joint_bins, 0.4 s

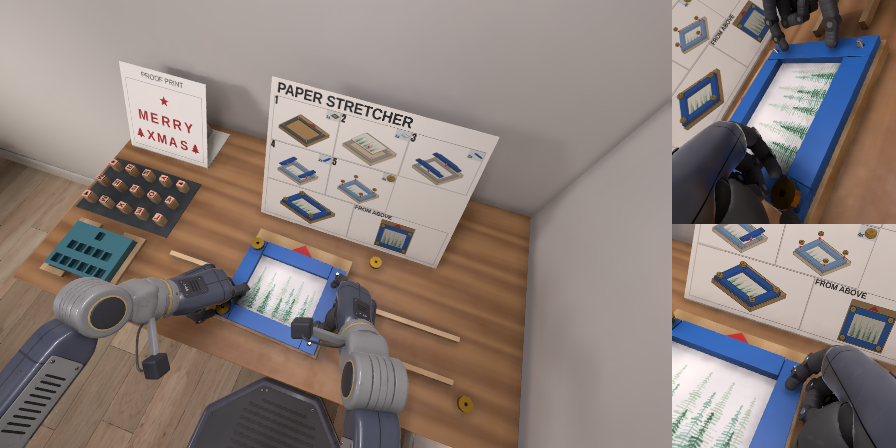R joints -9 -12 -4 100 14 -47 16, 407 -59 846, 0 43 -90, 100 -2 -1, 45, tips 16 7 124, 15 91 124, 6 43 74, -10 40 66, -22 39 59. L joints -8 -20 5 108 25 -58 -41, 339 128 834, 0 0 -100, -79 61 0, 19, tips 17 -23 106, 17 -71 108, 7 -43 73, -10 -39 63, -21 -39 58. Torso joints 686. Base. Camera 261 -104 1470, 45 12 -88, 33 -94 4

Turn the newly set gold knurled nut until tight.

128 128 128 128 128 128 128 129 128 128 128 127 128 128 128 128 128 128 128 128 128 128 128 133 123 118 131 112 139 153 49 128 128 128 128 128 128 128 128 128 128 127 130 128 128 129 128 128 128 128
